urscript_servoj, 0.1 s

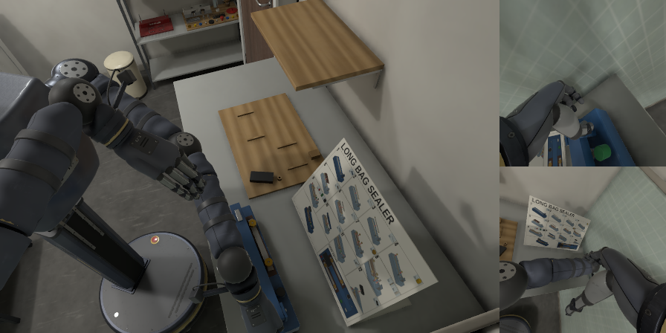R joints 116 16 -82 111 81 -98 94, 440 29 439, 0 0 -100, 100 0 0, 96, tips 15 -12 123, 21 106 124, 4 106 125, -13 107 122, -28 104 102. L joints 71 -9 -83 41 63 -45 -2, 661 -144 115, 12 9 -99, -60 80 0, 28, tips 14 -17 124, 15 -76 125, 7 -44 74, -10 -40 66, -21 -39 59. Torso joints 809. Camera 728 -245 931, -24 55 -80, 95 30 -8
servoj([2.0168, 0.2705, -1.4361, 1.9315, 1.4179, -1.7121, 1.6374]) # right
rq_move(0) # right
set_thumb([0.015, -0.012, 0.123]) # right
set_index([0.021, 0.106, 0.124]) # right
set_middle([0.004, 0.106, 0.125]) # right
set_ring([-0.013, 0.107, 0.122]) # right
set_little([-0.028, 0.104, 0.102]) # right
servoj([1.2379, -0.1518, -1.4407, 0.7243, 1.0933, -0.7886, -0.0421]) # left
rq_move(180) # left
set_thumb([0.014, -0.017, 0.124]) # left
set_index([0.015, -0.076, 0.125]) # left
set_middle([0.007, -0.044, 0.074]) # left
set_ring([-0.010, -0.040, 0.066]) # left
set_little([-0.021, -0.039, 0.059]) # left
set_torso([0.809])

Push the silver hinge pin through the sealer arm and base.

servoj([1.2520, -0.1389, -1.4390, 0.7679, 1.0823, -0.8140, -0.0107]) # left
rq_move(155) # left
set_thumb([0.014, -0.011, 0.124]) # left
set_index([0.015, -0.081, 0.125]) # left
set_ring([-0.010, -0.040, 0.065]) # left
